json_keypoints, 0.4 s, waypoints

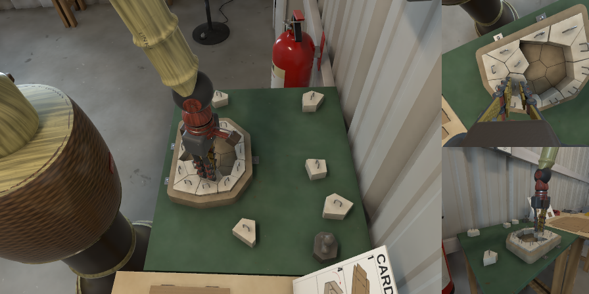R 453 -89 65, 0 0 -100, 59 80 0, 18. Base. Camera 436 -567 780, 7 60 -80, 97 -23 -9
{"arm": {"points": [453.3, -88.4, 184.9, 442.0, -103.9, 64.9, 464.6, -73.3, 64.9]}, "base": [0.0, 0.0, 0.000]}

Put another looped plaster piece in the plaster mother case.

{"arm": {"points": [463.0, -60.9, 214.3, 451.2, -75.1, 94.2, 474.1, -44.8, 94.4]}}
